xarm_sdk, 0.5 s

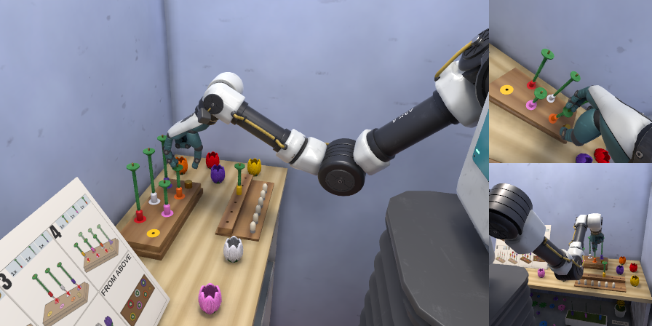R 596 -333 144, 0 0 -100, 100 -3 0, 39, tips 15 20 125, 24 74 125, 7 74 126, -10 40 66, -22 39 59. Base. Camera 292 452 597, 16 -86 -48, -98 -20 3
arm.set_servo_cartesian([596.3, -332.7, 144.4, 179.8, 0.2, 88.4])
arm.set_gripper_position(347)
arm.move_thumb(14.5, 19.7, 124.6)
arm.move_index(23.9, 73.8, 125.3)
arm.move_middle(7.0, 74.0, 125.8)
arm.move_ring(-10.2, 40.0, 66.0)
arm.move_little(-21.6, 39.3, 59.3)
base.move(0.0, 0.0, 0.0)

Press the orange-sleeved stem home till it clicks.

arm.set_servo_cartesian([589.4, -331.1, 111.5, 179.8, 0.2, 88.0])
arm.move_thumb(14.5, 19.4, 124.6)
arm.move_index(24.4, 73.3, 125.2)
arm.move_middle(6.4, 73.7, 125.5)
arm.move_ring(-10.3, 40.2, 65.4)
arm.move_little(-21.4, 39.3, 59.3)
